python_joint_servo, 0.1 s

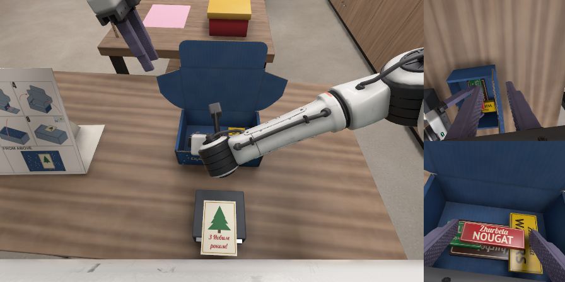R joints 84 11 -118 106 32 -81 -63, 506 -22 54, 70 -4 -72, -6 -100 -1, 122. L joints 96 21 -85 45 105 -96 -66, 609 161 249, -6 -26 -96, 100 -5 -5, 40. Torso joints 372. Base. Head 0 55. Camera 142 0 550, 57 0 -82, 0 -100 0
right.servo_j([1.460, 0.184, -2.051, 1.848, 0.551, -1.407, -1.091])
right.gripper.move(0.122)
left.servo_j([1.683, 0.361, -1.490, 0.783, 1.824, -1.668, -1.152])
left.gripper.move(0.040)
torso.move(0.372)
base.move(0.000, 0.000, 0.000)
head.move(0.001, 0.959)

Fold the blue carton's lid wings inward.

right.servo_j([1.529, 0.214, -1.999, 1.915, 0.620, -1.443, -1.125])
left.servo_j([1.683, 0.351, -1.490, 0.754, 1.822, -1.675, -1.179])
